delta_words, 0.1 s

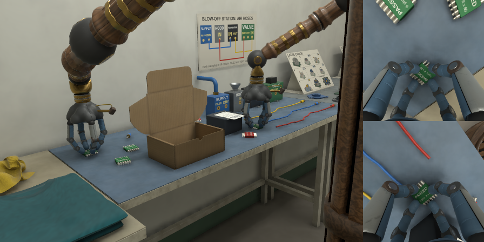R 320 411 1382, 0 100 0, -78 0 -62, 41, tips 0 -30 179, 28 0 178, 0 31 178, -27 0 177. L -372 410 1140, 0 100 0, 61 0 -79, 41, tips 0 29 180, 26 1 178, 0 -31 179, -28 1 179. Base. Camera 436, -1 27 96, 100 4 0

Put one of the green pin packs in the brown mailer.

R left 1 up 18 away 1 tipaway 0 close 15t500513494i486501493m500482492r512500493 L up 19 away 1 tipaway 0 close 15t500485493i485499492m500520491r517499491 B500500500
